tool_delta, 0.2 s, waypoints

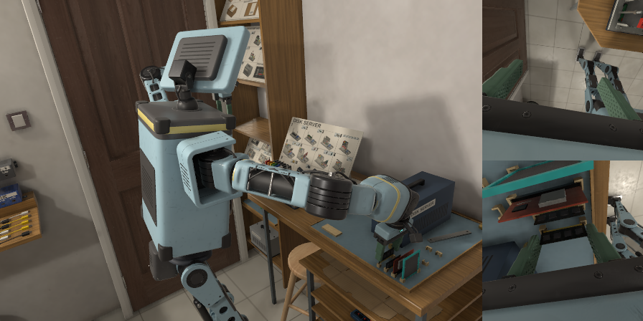R 373 739 910, -8 98 15, -86 1 -51, 67. L -129 442 1648, 0 100 0, 43 0 -90, 110. Base. Camera 791, -4 39 92, 99 12 0

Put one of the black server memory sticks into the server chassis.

R494500468499500501490 L500500500500500500500 B500500500
